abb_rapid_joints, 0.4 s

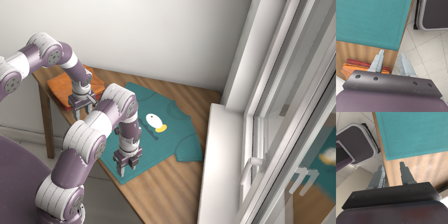R joints -10 48 29 89 0 14 113, 436 -124 88, 0 0 -100, 98 -22 0, 43. L joints -2 58 20 76 0 26 78, 512 175 89, 1 0 -100, -97 23 -1, 43. Torso joints 753. Base. Camera -355 -704 1604, 56 32 -76, 61 -78 12
T_ROB_R: MoveAbsJ [-9.9,47.7,28.8,89.3,-0.3,14.1,112.8], vmax, fine, tool0;
T_ROB_R: g_MoveTo 43.4;
T_ROB_L: MoveAbsJ [-1.7,57.8,19.8,76.1,0.0,25.7,78.2], vmax, fine, tool0;
T_ROB_L: g_MoveTo 43.0;
Set_torso [752.9];
Set_base [0.0,0.0,0.0];

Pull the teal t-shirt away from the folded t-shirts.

T_ROB_R: MoveAbsJ [-10.0,48.8,28.8,88.4,-0.4,14.0,112.9], vmax, fine, tool0;
T_ROB_L: MoveAbsJ [-1.7,58.7,19.9,75.5,0.1,25.3,78.1], vmax, fine, tool0;
Set_base [-0.1,-0.1,0.0];
